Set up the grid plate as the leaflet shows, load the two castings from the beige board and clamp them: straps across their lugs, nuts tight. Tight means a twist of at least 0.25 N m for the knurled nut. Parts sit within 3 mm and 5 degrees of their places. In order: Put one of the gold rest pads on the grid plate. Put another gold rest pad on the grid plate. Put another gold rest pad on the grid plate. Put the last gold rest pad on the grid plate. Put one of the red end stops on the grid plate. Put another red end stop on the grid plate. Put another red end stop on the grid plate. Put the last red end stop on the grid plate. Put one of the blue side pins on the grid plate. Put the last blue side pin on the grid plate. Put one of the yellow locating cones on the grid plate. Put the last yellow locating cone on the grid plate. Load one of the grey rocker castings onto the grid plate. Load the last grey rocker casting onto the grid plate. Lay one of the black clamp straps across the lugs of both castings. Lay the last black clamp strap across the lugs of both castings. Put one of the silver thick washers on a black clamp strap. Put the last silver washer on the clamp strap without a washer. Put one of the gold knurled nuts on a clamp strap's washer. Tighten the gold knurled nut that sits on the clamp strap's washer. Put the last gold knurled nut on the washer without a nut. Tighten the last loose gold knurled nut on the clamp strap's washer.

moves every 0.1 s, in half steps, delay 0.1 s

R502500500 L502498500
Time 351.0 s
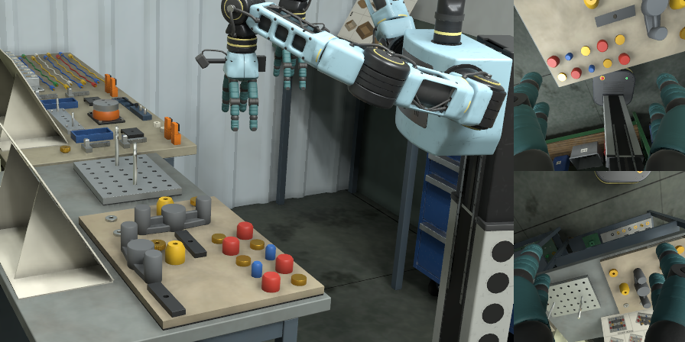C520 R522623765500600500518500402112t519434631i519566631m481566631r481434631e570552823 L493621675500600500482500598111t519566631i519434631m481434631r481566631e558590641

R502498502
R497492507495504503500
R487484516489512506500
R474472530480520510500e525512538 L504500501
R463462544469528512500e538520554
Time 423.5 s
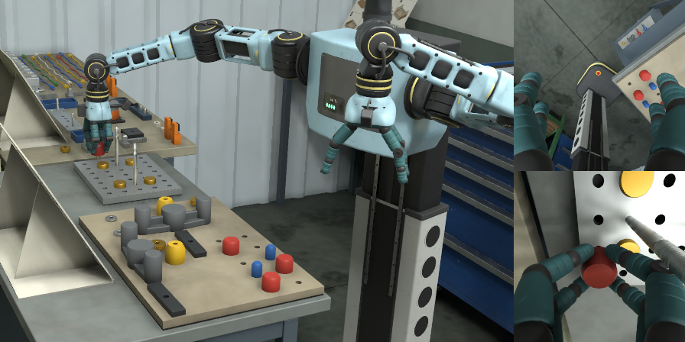C520 R398688807500600500545500411010t519487629i519513629m481515630r481485630e472612811 L549621603500600500403500523111t519566631i519434631m481434631r481566631e620594614

R504502501
R506510503
R506518503
R504522501
R504526501
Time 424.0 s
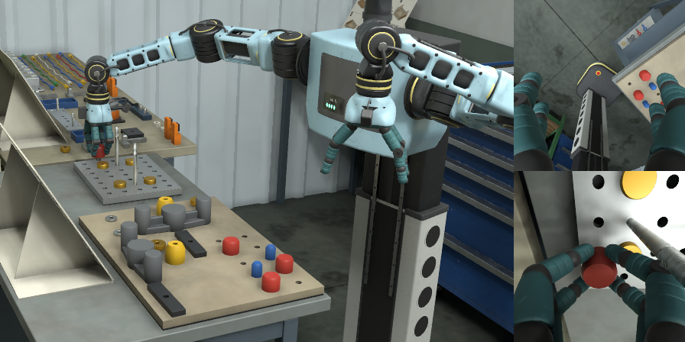C520 R398690807500600500545500411010t519487629i519513629m481515630r481485630e471612811 L549621603500600500403500523111t519566631i519434631m481434631r481566631e620594614

R503526500
R503518500
hold
hold
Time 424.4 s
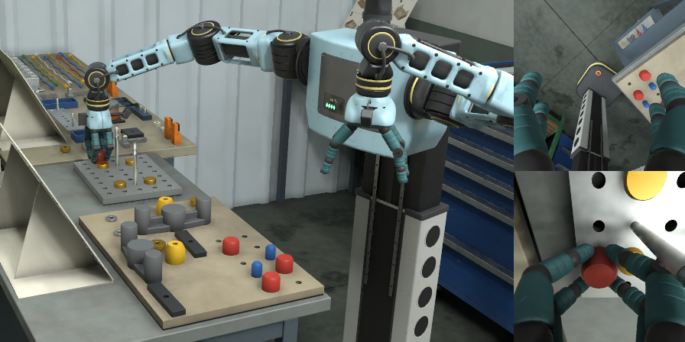C520 R398694807500600500545500411010t519487629i519513629m481515630r481485630e470613809 L549621603500600500403500523111t519566631i519434631m481434631r481566631e620594614

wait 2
R503498500t499508496i500484493m500482492r500519492
R503498500500498500500t499502499i500493498m500491497r500510497
Rt499495501i500503501m500502500r500499500
R503496500t499493502i500507502m500506501r500495501
R503480500500500500500t499493502i500508502m500506501r500495501
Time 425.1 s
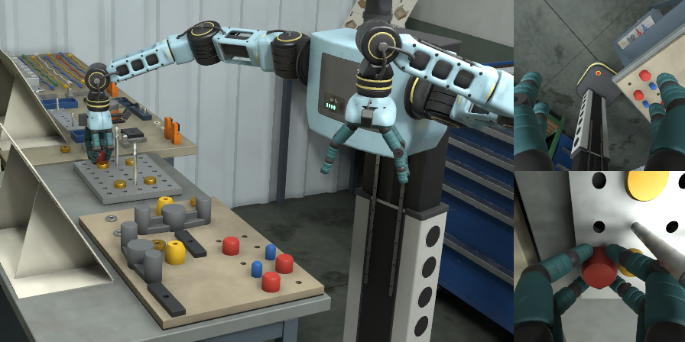C520 R398694807500600500546500411015t519484630i519515630m481516630r481483630e470613809 L549621603500600500403500523111t519566631i519434631m481434631r481566631e620594614

R503458500500502500500t499495501i500507501m500505501r500495501
R503424500t500498500i500503500m500502500r500498500
R504396498t500501500i500500499
R508374491t500501500i500499500r500501500
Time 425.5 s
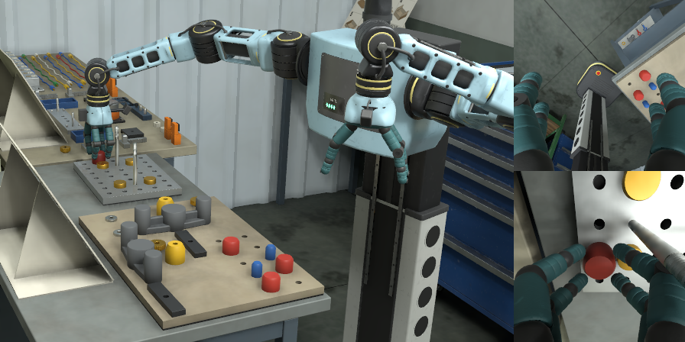C520 R398687807500600500545500411028t518478631i519522631m481521631r481479631e472611812 L549621603500600500403500523111t519566631i519434631m481434631r481566631e620594614

R516362483500498500500i500499500
R531364464500494500500
R545374443500488500500
R563402419501480499500
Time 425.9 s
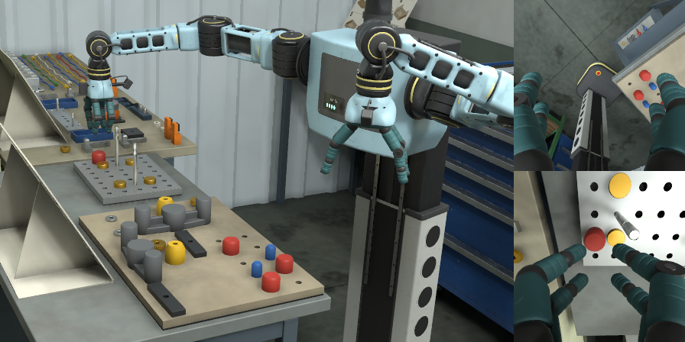C520 R400667804499600500546500411026t518479631i519521631m481521631r481479631e477609817 L549621603500600500403500523111t519566631i519434631m481434631r481566631e620594614

R576432401501476499500
R586466388500472497500e522500521
R591490383500470497500e517504516
R592508378499470499500e510504510
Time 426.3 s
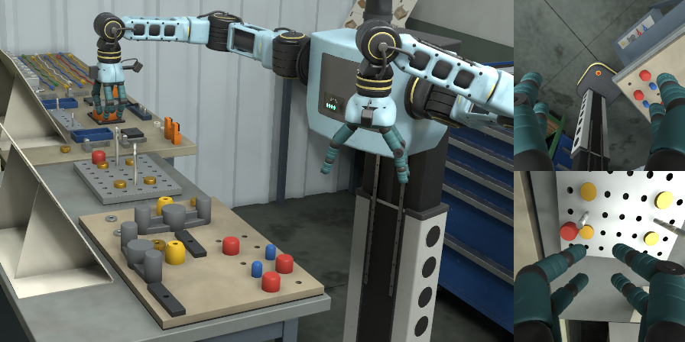C520 R411657789499600501557501418026t518479631i519521631m481521631r481479631e481608820 L549621603500600500403500523111t519566631i519434631m481434631r481566631e620594614

R594518377499468499500e503504503
R595524375497468497500e494502497
R597526377497468497500e486504489
R597526377497470497500
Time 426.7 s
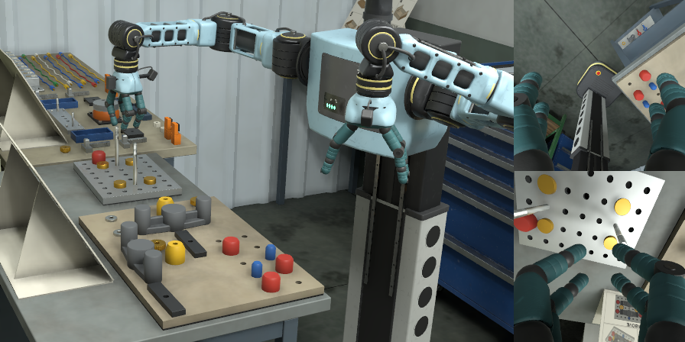C520 R423659772499600501568502427026t518479631i519521631m481521631r481480631e482608821 L549621603500600500403500523111t519566631i519434631m481434631r481566631e620594614

R594528377497470497500
R595528378498470496500
R595528378500468497500
R597526377499468499500
